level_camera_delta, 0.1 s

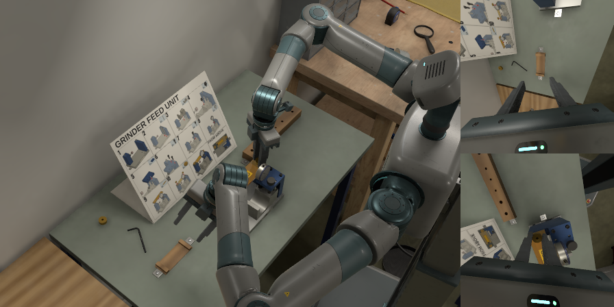R 147 1362 1153, 0 100 0, 42 0 -91, 25. L -57 1299 851, -39 92 6, 81 37 -46, 66. Camera 1487, 3 76 65, 100 -4 0

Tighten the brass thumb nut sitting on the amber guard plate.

R500500500500566500475 L500500500
